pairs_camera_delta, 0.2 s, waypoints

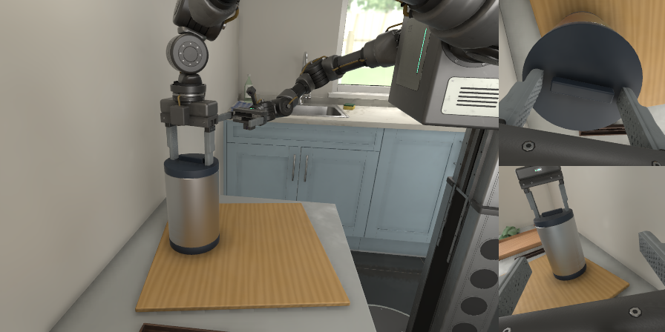R -45 -145 955, -49 29 -82, -87 -20 45, 110. L -126 -21 649, -3 94 35, 93 15 -33, 76. Camera 432, 3 -94 -34

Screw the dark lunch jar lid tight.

R: position x=+0 y=+0 z=+0 | L: position x=+1 y=-16 z=-5
